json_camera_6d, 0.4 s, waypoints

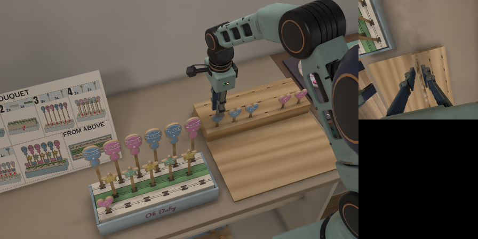R 122 -36 1277, 4 64 77, -32 -72 62, 22. Base. Camera 1095, -3 -65 -76
{"arm": {"position": [0.122, -0.036, 1.277], "rotation": [-0.946, 0.272, -0.177, -0.321, -0.717, 0.618], "gripper": 0.022}, "base": [0.000, 0.000, 0.000]}

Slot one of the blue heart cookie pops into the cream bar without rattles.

{"arm": {"position": [0.123, -0.021, 1.291], "rotation": [-0.946, 0.272, -0.177, -0.321, -0.718, 0.617], "gripper": 0.017}, "base": [0.000, 0.000, 0.000]}
